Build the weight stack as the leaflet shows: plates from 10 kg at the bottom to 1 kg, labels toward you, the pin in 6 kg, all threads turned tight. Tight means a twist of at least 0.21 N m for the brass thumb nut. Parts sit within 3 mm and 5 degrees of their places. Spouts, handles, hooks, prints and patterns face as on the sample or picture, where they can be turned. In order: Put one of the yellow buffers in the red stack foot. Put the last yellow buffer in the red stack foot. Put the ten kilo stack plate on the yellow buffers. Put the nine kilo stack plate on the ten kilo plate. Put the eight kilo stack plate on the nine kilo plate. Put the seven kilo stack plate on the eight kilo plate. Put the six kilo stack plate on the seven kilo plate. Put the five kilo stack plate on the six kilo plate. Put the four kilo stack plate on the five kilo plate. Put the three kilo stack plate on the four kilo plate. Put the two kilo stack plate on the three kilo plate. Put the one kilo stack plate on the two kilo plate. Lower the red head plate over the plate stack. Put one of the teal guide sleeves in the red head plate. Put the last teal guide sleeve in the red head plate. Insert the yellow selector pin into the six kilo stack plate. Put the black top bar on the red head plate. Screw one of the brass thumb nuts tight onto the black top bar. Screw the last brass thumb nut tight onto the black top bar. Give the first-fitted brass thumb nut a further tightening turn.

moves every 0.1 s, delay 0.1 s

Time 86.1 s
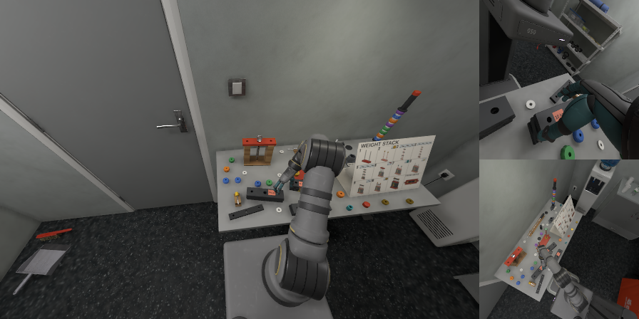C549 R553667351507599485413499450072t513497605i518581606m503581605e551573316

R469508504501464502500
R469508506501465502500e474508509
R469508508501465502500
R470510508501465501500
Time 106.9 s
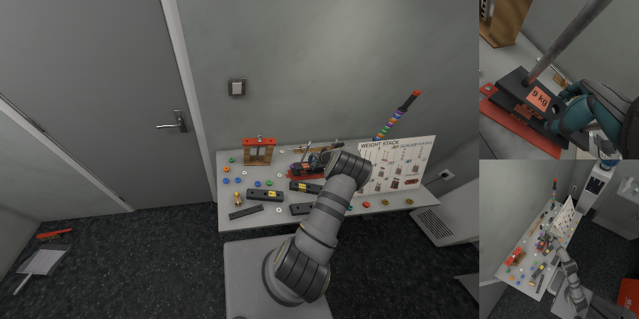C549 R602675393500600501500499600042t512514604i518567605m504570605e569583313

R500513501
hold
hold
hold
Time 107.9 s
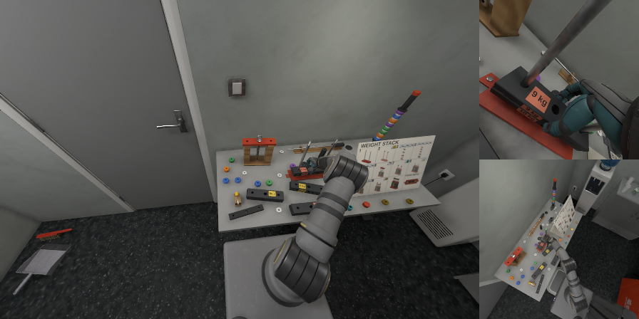C549 R603681393500600502500498600049t512510604i518570606m504572605e571587314

R497459485500504500500t501491499i500508499m500508500
R494451475500508500500t501487500i500513499m500513500
R491446467499511500500i500510500m500510500
R490445464499513500500m500504500
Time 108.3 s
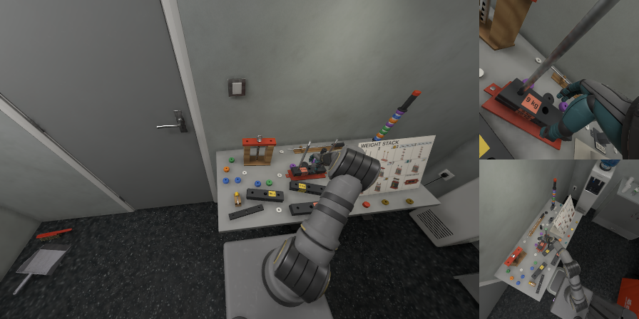C549 R601665386500600502509498600071t512499604i518581605m504584605e566571307

R489445463499513500500t500499500m500499500
R490445462499513500500i500499500m500497500
R490445462499513501500
R490445462499513501500
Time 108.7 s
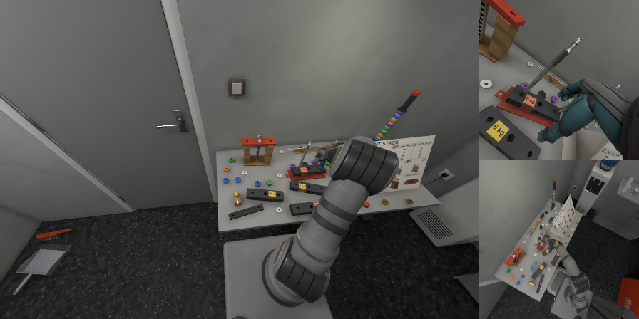C549 R598648374501600502523498597072t512497604i518581606m504582605e557558298

R490445463499513501500
R490445463499513501500
R490445463498513501500
R490446463498515501500
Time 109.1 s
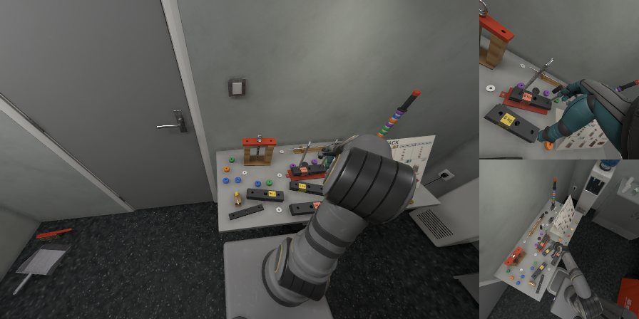C549 R593625359500600501540499592071t512497604i518581606m504582605e541546277

R492451462498520501500
R495459463499527500500
R499475468499533500500
R503491476499536499500
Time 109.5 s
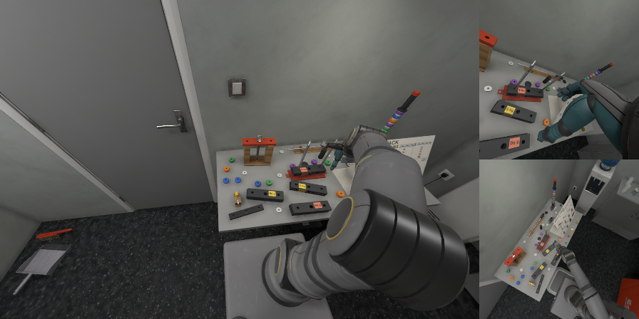C549 R590610346499600501565500576071t512497604i518581606m504582605e535545260

R505508484499538500500
R507518489499538500500
R508526493499538500500
R509530496500538500500
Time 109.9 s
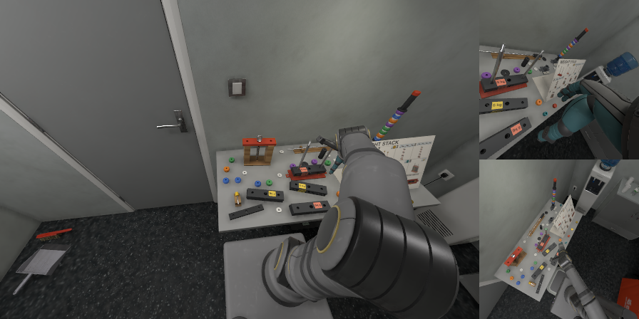C549 R592614341499600500590501543071t512497604i518581606m504582605e533545261

R509533498500538499500
R507535498500537499500
R506536498500537500500
R504537498500538500500
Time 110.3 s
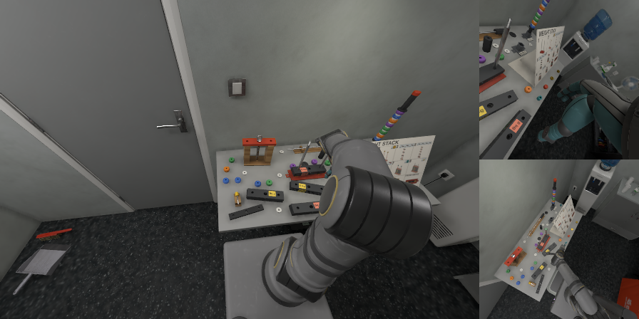C549 R595626339499600500600501498071t512497604i518581606m504582605e538545272

R502538499500538500500
R500539499500538499500
R499540498500537499500
R497541498500537500500
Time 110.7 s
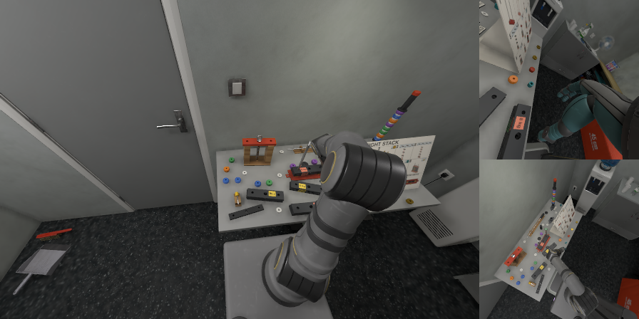C549 R595642339500600500585500447071t512497604i518581606m504582605e546551290

R495541498500537500500
R493542499500537500500
R491543499500537500500
R490543499500537500500
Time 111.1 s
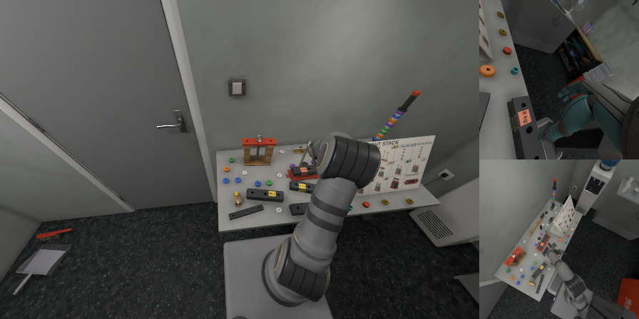C549 R593657338500600500551500414071t512497604i518581606m504582605e552561304

R488544498500537500500e518532526
R488544498500536500500
R491544499500530500500
R493541499500522500500
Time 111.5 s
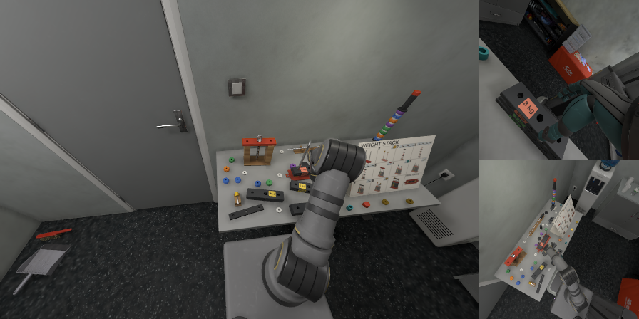C549 R589672337500600500514500401071t512497604i518581606m504582605e557569311

R496529499500512500500
hold
hold
hold
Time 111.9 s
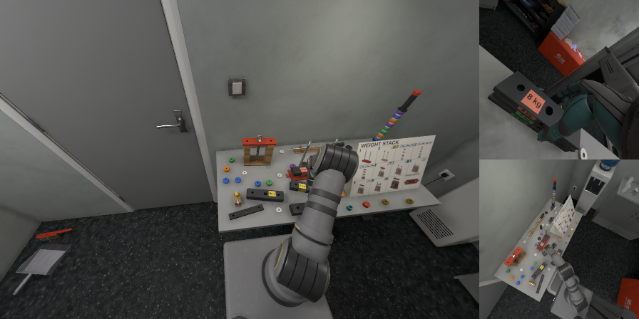C549 R588681337500600500499500400071t512497604i518581606m504582605e560578316

R500506501t500503500i500498500m500498500
R500512501t500505500i500496500m500495500
R500514501t500505500i500496500
R500511500t500505500i500496500m500495500
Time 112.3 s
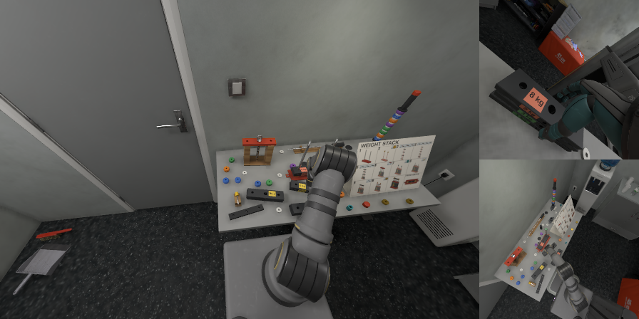C549 R588684337500600500499500400063t513502604i518577605m504578605e561580317

R500506500t500505500i500496500m500495500
Rt500505500i500496500m500495500
Rt500505500i500496500m500495500
Rt500504500i500496500m500501500
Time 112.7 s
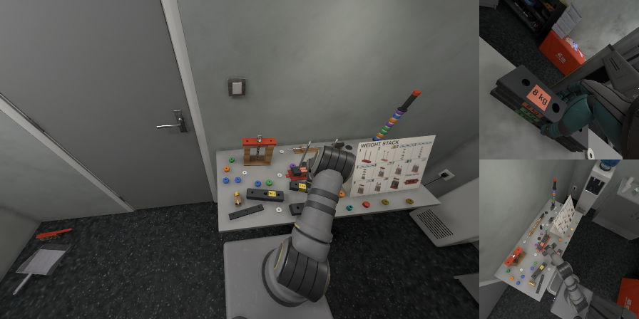C549 R588686337500600500499500400053t513507604i518573605m504573606e561581318

Rt500504500i500496500m500501500
Rt500504500i500496500
Rt500504500i500501500
Rt500504500i500501500
Rt501500500i500499500
Rt501512498i500490499m500495499
Rt502525494i499481497m500490498
Rt503534489i499477495m500488498
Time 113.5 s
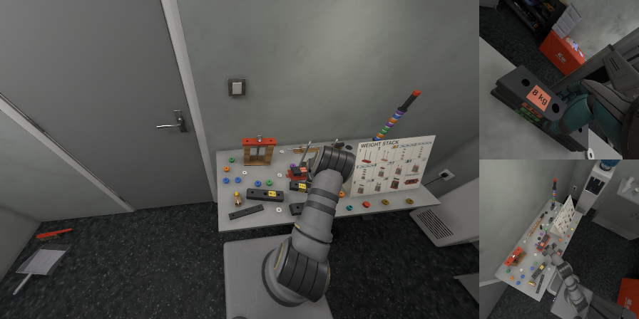C549 R588686337500600500499500400046t513513604i518570605m504573605e561581318

Ri499478496
Rt503534488i499476495m500487498
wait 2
R500499500
R500498500
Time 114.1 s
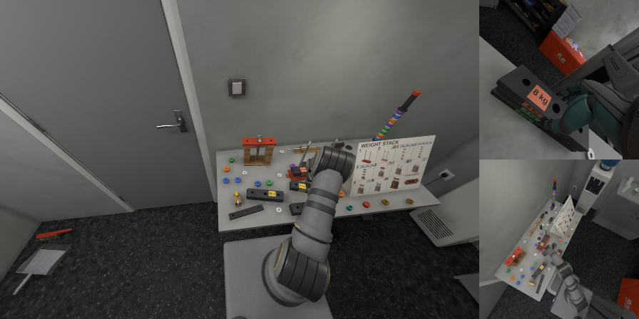C549 R588686337500600500499500400042t513515604i517568605m503571605e561581318

R500496500
R500492500
R500487500
R501478499501498499500
R502469499500494499500
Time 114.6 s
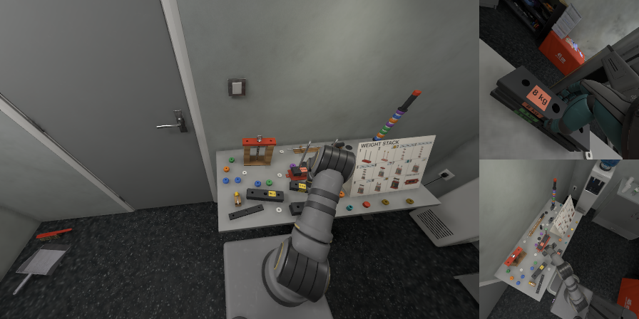C549 R588683337500600500500500400042t513515604i517568605m503572605e560579316

R504457498500486500500e492471484
R506452497500476500500e489466479
R508450496500469500500e486464474
R508451496500465499500e483465472
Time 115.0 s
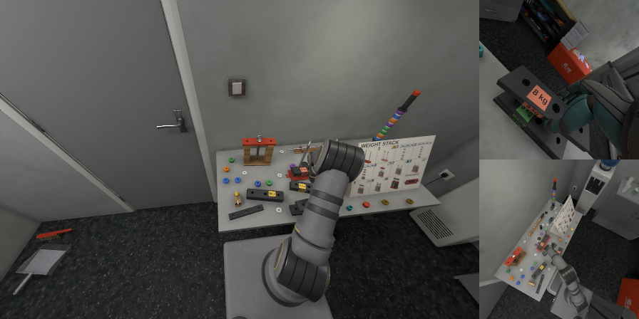C549 R590668336500600501525501403042t513515604i517568605m503571605e556567309

R508450497499464499500
R508450498499463500500
R508450499499463500500
R508450500500464500500
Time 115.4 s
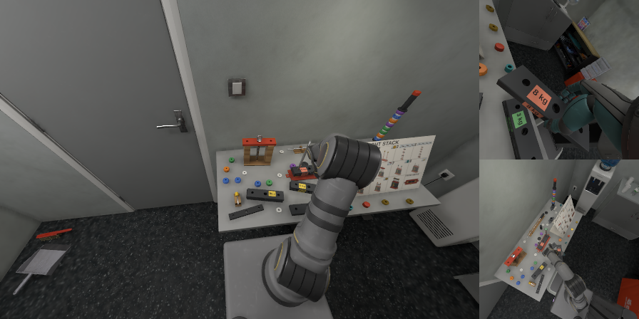C549 R593653335500600500561500421042t513515604i517568605m503572605e551558301

R507449500500464499500
R507449501500464499500
R506448502500464500500t502534488i500476495
R506448504500464500500
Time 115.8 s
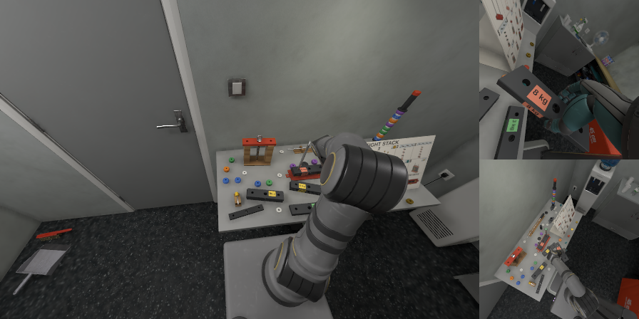C549 R596634336500600500592500461042t513515604i517568605m503572605e542547281

R506448506500463500500
R506451508500463500500
R506455512500464500500
R505461516500464499500
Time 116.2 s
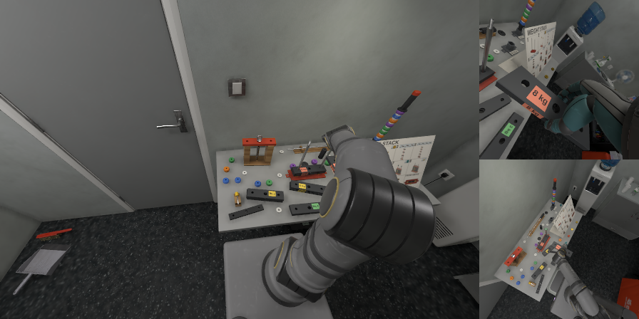C549 R597619338500600501600500501042t512515604i518568605m504572605e537545271

R505468522500463499500
R505474527500463499500
R504482534500463500500
R504489540500463500500
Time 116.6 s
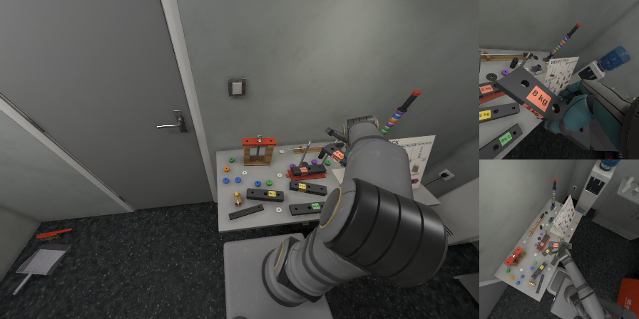C549 R599608348500600500587500550042t512515604i518568605m504572605e537545268

R504497546500463499500
R503503551501464499500
R503508555501464499500
R503510557501463500500
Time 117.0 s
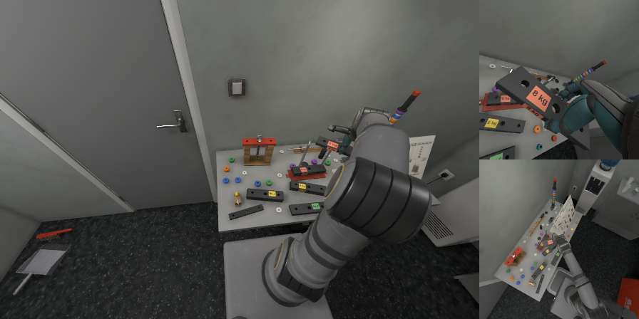C549 R601608363500600500560500580042t512515604i518568605m504572605e541546276

R502512558501463500500
R502512558501463500500
R502513551501467500500e540533539
R501514538501475500500
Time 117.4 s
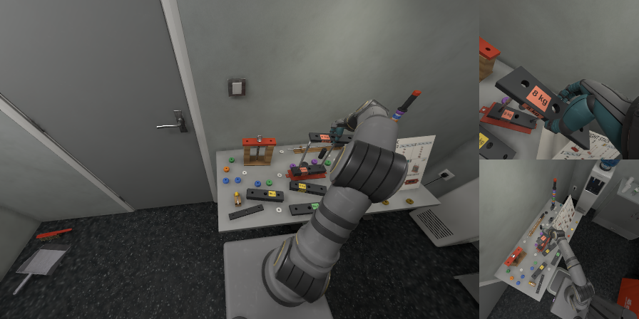C549 R602613383501600500518500598042t512515604i518568605m504572605e553554292

R500514524501484501500
R499512512501491501500
R499508505
hold
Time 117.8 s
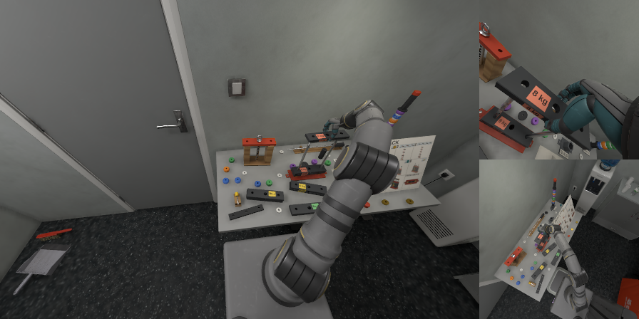C549 R603620392500600501498499600042t511515604i518568605m504572605e563564301

hold
hold
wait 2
Rt505534488
R499496499
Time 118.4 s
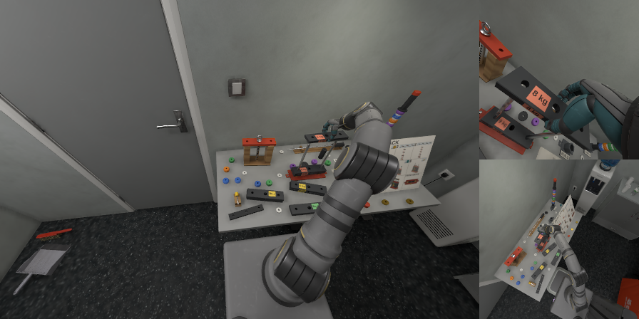C549 R602620392500600501498499600042t511515604i518568605m504572605e563564301

hold
hold
R500502499501500501500
R500508499501500502500
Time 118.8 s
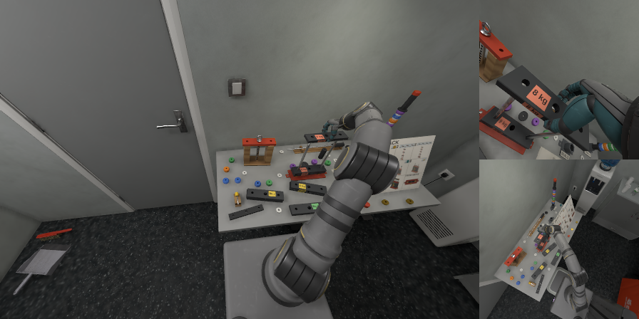C549 R602620392500600501498499600042t513515604i518568605m504572605e563563301

R500514499
R499515499
R499516499
R499514499
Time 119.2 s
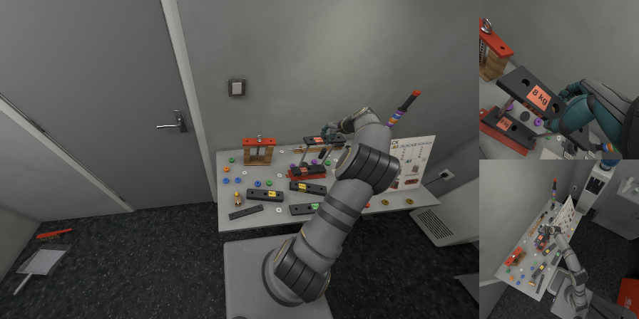C549 R602626392498600502499498600042t513515604i518568605m504572605e564564301

R500509499
hold
hold
hold
